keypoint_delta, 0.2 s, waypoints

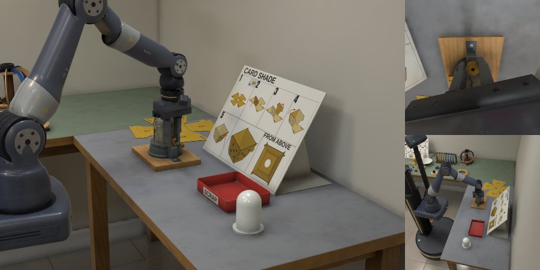R -87 550 1688, -1 100 -1, -74 -1 -67, 24. Camera 632, 0 30 95, 100 0 0

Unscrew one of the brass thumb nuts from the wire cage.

R502490496495500497506500502
